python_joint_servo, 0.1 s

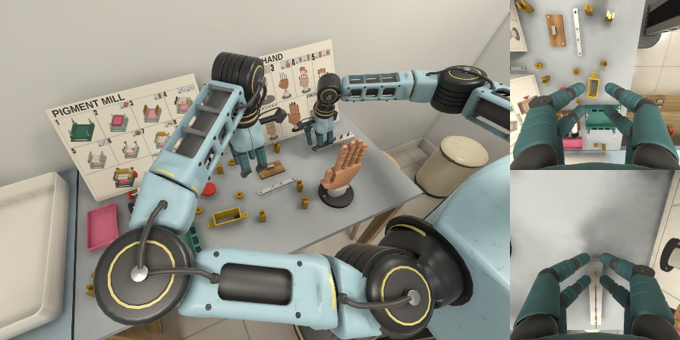R joints 84 12 -95 66 -93 82 -124, 542 -37 36, 0 -1 -100, 100 -2 0, 12, tips 18 -14 131, 19 14 131, -19 14 131, -19 -14 131. L joints 118 69 -99 115 -73 101 -134, 405 278 237, 0 -1 -100, -100 4 0, 25, tips 18 21 131, 19 -21 131, -19 -21 131, -19 21 131. Torso joints 667. Base. Camera 60 401 676, 57 -23 -79, -41 -91 -3
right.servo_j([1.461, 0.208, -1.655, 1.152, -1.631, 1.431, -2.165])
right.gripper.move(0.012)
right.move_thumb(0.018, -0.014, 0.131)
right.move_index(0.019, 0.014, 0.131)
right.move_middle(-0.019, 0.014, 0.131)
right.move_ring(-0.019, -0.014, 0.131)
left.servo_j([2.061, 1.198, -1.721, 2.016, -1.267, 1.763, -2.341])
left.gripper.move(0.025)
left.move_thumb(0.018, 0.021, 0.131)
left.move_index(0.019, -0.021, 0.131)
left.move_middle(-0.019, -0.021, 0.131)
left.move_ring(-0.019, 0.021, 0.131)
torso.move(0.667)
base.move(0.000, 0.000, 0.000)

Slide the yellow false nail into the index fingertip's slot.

right.gripper.move(0.004)
right.move_thumb(0.018, -0.009, 0.131)
right.move_index(0.019, 0.011, 0.131)
right.move_middle(-0.019, 0.011, 0.131)
right.move_ring(-0.019, -0.010, 0.131)
left.move_thumb(0.019, 0.021, 0.131)
left.move_middle(-0.019, -0.021, 0.132)
